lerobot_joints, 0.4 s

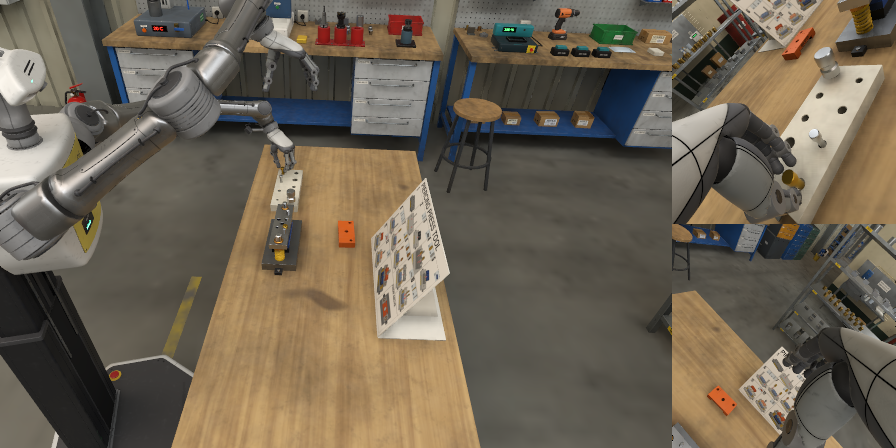R joints 121 23 -68 50 -100 92 -127, 659 129 573, 0 0 -100, 100 0 0, 104, tips 9 -10 133, 25 112 135, 7 113 135, -11 113 131. L joints 44 65 -43 60 108 -59 -56, 684 553 64, 0 0 -100, -71 71 0, 24, tips 15 -30 134, 26 -70 136, 7 -71 135, -11 -43 71. Torso joints 832. Base. Camera 495 -1002 1031, 20 75 -63, 97 -24 3
{"right_j1.pos": 120.9, "right_j2.pos": 22.7, "right_j3.pos": -67.9, "right_j4.pos": 50.4, "right_j5.pos": -99.6, "right_j6.pos": 92.1, "right_j7.pos": -126.7, "right_grip.pos": 100, "right_thumb_x.pos": 8.8, "right_thumb_y.pos": -10.0, "right_thumb_z.pos": 133.1, "right_index_x.pos": 24.9, "right_index_y.pos": 112.2, "right_index_z.pos": 134.9, "right_middle_x.pos": 6.5, "right_middle_y.pos": 112.7, "right_middle_z.pos": 135.3, "right_ring_x.pos": -11.4, "right_ring_y.pos": 113.1, "right_ring_z.pos": 131.3, "left_j1.pos": 44.1, "left_j2.pos": 64.9, "left_j3.pos": -43.4, "left_j4.pos": 59.8, "left_j5.pos": 107.7, "left_j6.pos": -58.8, "left_j7.pos": -55.8, "left_grip.pos": 24, "left_thumb_x.pos": 15.2, "left_thumb_y.pos": -30.2, "left_thumb_z.pos": 134.0, "left_index_x.pos": 26.1, "left_index_y.pos": -70.3, "left_index_z.pos": 135.8, "left_middle_x.pos": 6.7, "left_middle_y.pos": -71.3, "left_middle_z.pos": 135.2, "left_ring_x.pos": -10.7, "left_ring_y.pos": -43.2, "left_ring_z.pos": 71.0, "t1.pos": 832.0, "forward.pos": 0.0, "left.pos": 0.0, "turn_left.pos": 0.0}

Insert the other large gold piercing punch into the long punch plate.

{"right_j1.pos": 120.9, "right_j2.pos": 22.7, "right_j3.pos": -67.9, "right_j4.pos": 50.4, "right_j5.pos": -99.6, "right_j6.pos": 92.1, "right_j7.pos": -126.7, "right_grip.pos": 100, "right_thumb_x.pos": 8.8, "right_thumb_y.pos": -9.9, "right_thumb_z.pos": 133.1, "right_index_x.pos": 24.9, "right_index_y.pos": 112.2, "right_index_z.pos": 134.9, "right_middle_x.pos": 6.5, "right_middle_y.pos": 112.7, "right_middle_z.pos": 135.4, "right_ring_x.pos": -11.4, "right_ring_y.pos": 113.1, "right_ring_z.pos": 131.4, "left_j1.pos": 44.1, "left_j2.pos": 64.8, "left_j3.pos": -43.4, "left_j4.pos": 59.7, "left_j5.pos": 107.6, "left_j6.pos": -58.8, "left_j7.pos": -55.8, "left_grip.pos": 10, "left_thumb_x.pos": 16.0, "left_thumb_y.pos": -35.7, "left_thumb_z.pos": 134.0, "left_index_x.pos": 26.0, "left_index_y.pos": -60.5, "left_index_z.pos": 135.2, "left_middle_x.pos": 6.7, "left_middle_y.pos": -63.1, "left_middle_z.pos": 135.2, "left_ring_x.pos": -10.8, "left_ring_y.pos": -43.3, "left_ring_z.pos": 70.6, "t1.pos": 832.0, "forward.pos": 0.0, "left.pos": 0.0, "turn_left.pos": 0.0}
